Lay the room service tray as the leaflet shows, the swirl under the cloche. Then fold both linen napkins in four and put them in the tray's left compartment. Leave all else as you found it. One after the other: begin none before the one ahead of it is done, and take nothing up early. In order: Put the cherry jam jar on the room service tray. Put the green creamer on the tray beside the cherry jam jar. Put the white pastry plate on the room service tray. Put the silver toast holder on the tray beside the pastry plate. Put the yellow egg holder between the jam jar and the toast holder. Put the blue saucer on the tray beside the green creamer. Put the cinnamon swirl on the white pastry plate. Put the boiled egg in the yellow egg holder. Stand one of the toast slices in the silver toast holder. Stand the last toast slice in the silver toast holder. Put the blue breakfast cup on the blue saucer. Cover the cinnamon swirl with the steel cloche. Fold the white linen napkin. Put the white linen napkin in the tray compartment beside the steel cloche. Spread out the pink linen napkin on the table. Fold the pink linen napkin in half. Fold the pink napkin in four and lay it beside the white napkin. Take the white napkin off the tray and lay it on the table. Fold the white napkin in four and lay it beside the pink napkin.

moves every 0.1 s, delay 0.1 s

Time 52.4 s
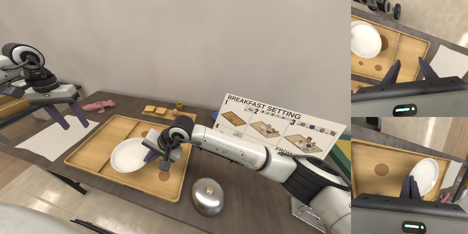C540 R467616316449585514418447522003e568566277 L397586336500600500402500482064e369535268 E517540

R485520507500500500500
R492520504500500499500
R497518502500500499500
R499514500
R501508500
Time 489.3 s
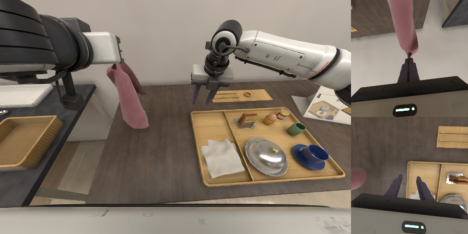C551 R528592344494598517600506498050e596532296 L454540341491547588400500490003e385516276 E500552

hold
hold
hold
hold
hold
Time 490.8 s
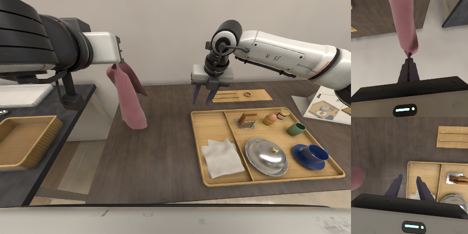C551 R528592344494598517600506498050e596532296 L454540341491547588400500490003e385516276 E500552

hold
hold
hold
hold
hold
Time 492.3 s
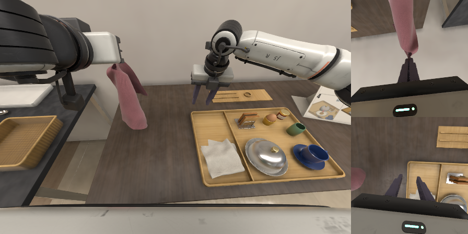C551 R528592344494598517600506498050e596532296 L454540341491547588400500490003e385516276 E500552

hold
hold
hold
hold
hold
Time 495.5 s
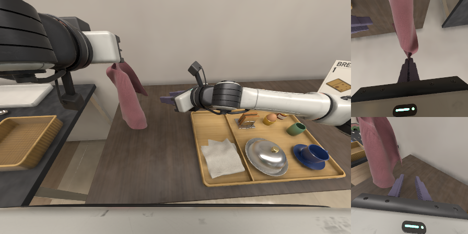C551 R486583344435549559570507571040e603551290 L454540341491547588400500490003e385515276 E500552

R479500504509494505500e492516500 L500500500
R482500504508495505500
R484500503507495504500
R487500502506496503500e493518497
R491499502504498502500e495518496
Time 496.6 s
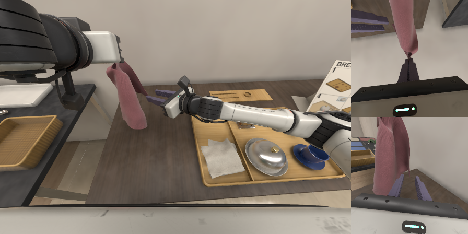C551 R475583346425533558561500579040e597562289 L454539341491547588400500490003e385514276 E500552

R492503507e491508501
R489505509500500501500e487514500
R487506510e485514501
R487505511e483515501
R487505511e483514500
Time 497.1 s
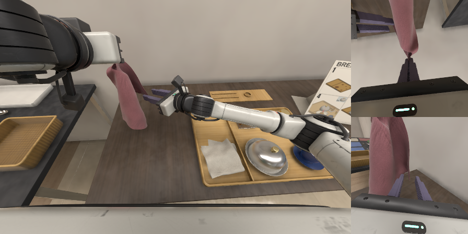C551 R468586351425533558561501579040e590568289 L454540341491547588400500490003e385514276 E500552

R489505510501500500500e485511500
R490504508e488508500
R492503506e490505501 L500500500500501500500
R494502505 L500500500
hold
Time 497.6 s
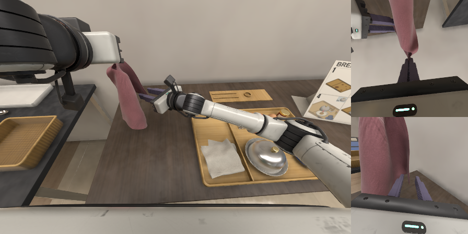C551 R463588355425532558561500579040e584571290 L454540341492547588400500491003e384515275 E500552

hold
R501501500
R500501500
R500500500500500500460
hold
hold
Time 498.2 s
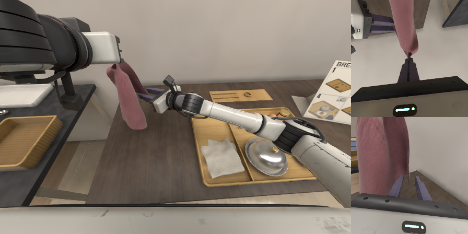C551 R463588355425532558561500579040e584571290 L454540341492547588400500491003e384515275 E500552

hold
hold
hold
hold
hold
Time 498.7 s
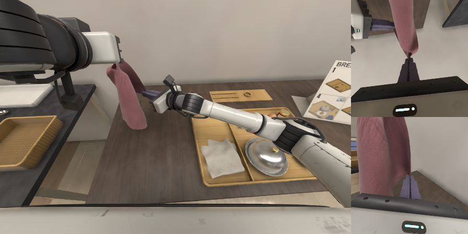C551 R463588355425532558561500579002e584571290 L454540341492547588400500491003e384515275 E500552

hold
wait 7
R504498499499498499500 L498501500
R508495499498496497500 L497501499
R512492498497495495500 L496502499
R515490497497494494500 L495502499
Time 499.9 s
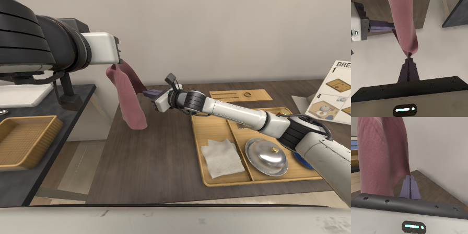C551 R466587355424535555558500581002e588564292 L453540340492547588400500491003e383515274 E500552

R516489496496492493500 L494502498
R518489496496492493500 L494502498
R519489497496492493500 L494502498
R519488497495492493500e511452502 L494503498
R518487497495492492500e508459500 L493503498
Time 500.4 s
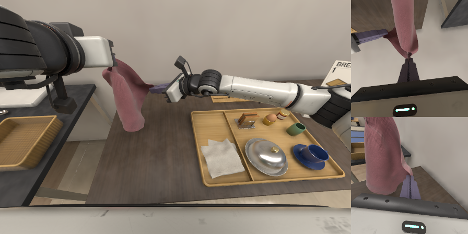C551 R476581354423548541547499588002e596539295 L450541339492547588400500491003e380517271 E500552

R516486495496492492500e506475499 L493503498
R513485494496492492500e503485498 L493502499e497502495
R510483493496492492500e500487500 L494502499e495501493
R507482492497492492500 L494502498e495504493
R504480491498492492500 L493502498e497505494
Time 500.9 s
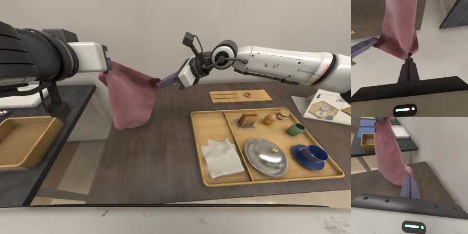C551 R483572351426562527534499594002e597529295 L446543339492547588400500491003e377519267 E500552

R503479492498493492500 L494502499e496502494
R504480492498493492500 L495502499
R504480492498493492500 L495502498
R504480492498493492500 L495502498
R503481493498493492500 L496502499
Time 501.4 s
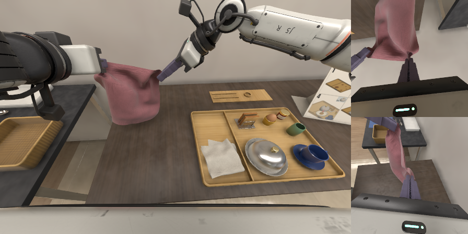C551 R486561347433573515520499598002e592520296 L443544338492547588400500491003e374520264 E500552

R503484494498494493500 L496501499
R503487495498495494500 L496501499
R503488496499496495500 L497501500
R502490496499497496500 L497501500
R502492497499498497500 L497501500
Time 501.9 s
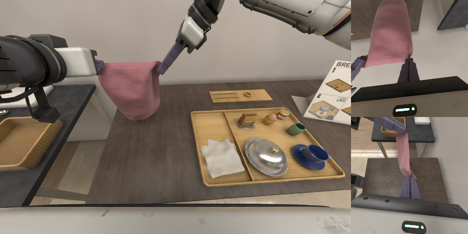C551 R487553344441581506510500599002e586514297 L441544337492547588400500491003e373521261 E500552

R501496498 L499501500500500501500
hold
hold
hold
R500500500500499500500
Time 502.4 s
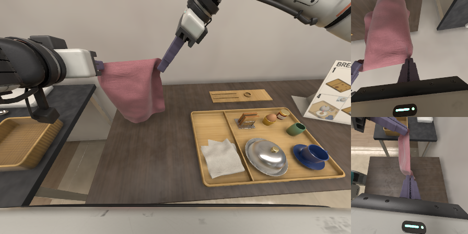C551 R488551343443582505509500600002e585513297 L440545337492547588400499491003e373521261 E500552

hold
R500500500500500500500
hold
hold
hold
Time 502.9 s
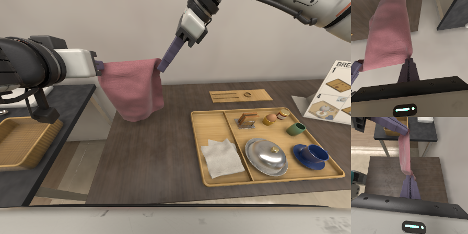C551 R487551343443582505509500600002e585513298 L440545337492547588400500491003e373521261 E500552

hold
hold
hold
hold
hold
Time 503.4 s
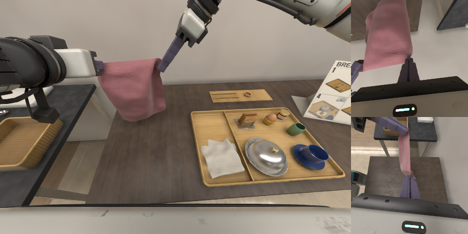C551 R488551343443582505509500600002e585513298 L440545337492547588400500491003e373521261 E500552

hold
hold
hold
hold
hold
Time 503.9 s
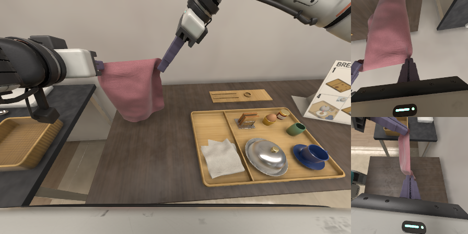C551 R488551343443582505509500600002e585513298 L440545337492547588400500491003e373521261 E500552

hold
hold
hold
hold
hold
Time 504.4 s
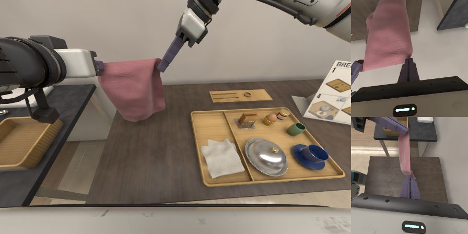C551 R488551343443582505509500600002e585513298 L440545337492547588400500491003e373521261 E500552

hold
hold
hold
hold
hold
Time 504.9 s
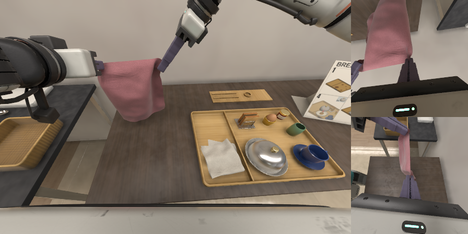C551 R488551343443582505509500600002e585513298 L440545337492547588400500491003e373521261 E500552

hold
R499497500502500499500 L501503500499500500500
R498495501504500497500 L503506501498500500500
R498493501505499495500 L503508502498500499500
R498492501505499494500 L504509502497500499500
R497490501506499494500 L504510502497500500500
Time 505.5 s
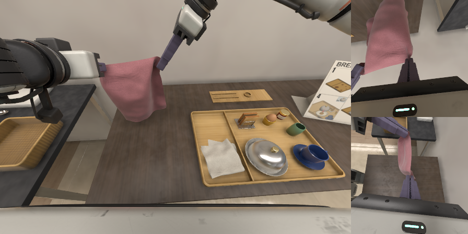C551 R487549343447584509508494600002e583509297 L441548338492549587400500491003e374522263 E500552

R497489502507499494500 L505511503497500500500
R497489502508499493500 L506512503496500500500
R497490502508500493500 L506513503496500499500
R496490501507500494500 L506513503496500499500
R496489501507499494500 L506512503496500500500
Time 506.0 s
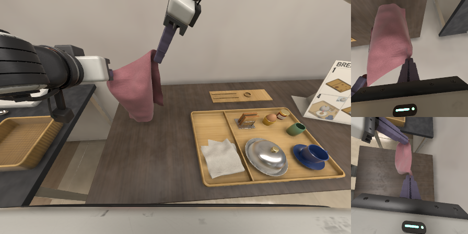C551 R485543344458588521505480598002e577501296 L444554339492555583400500491003e377523268 E500552

R497489502507499493500 L505512503496500500500
R498489502507499493500 L505511503497500500500
R497489502507499494500 L504510502497500499500
R497489502507499494500 L504509502497500499500
R497489501507500494500 L504509502498500500500
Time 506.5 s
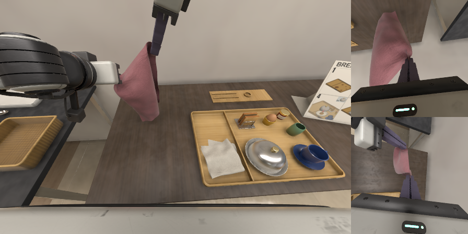C551 R483537345468589532500467594002e570494293 L447560341493561579400500491003e379524271 E500552

R497490501506500495500 L504508502498500500500
R498492501505499496500 L503507502498500500500
R499493501504499496500 L502506501498500500500
R499494501504500497500 L502506501498500500500
R499494501503500498500 L501506501498500500500
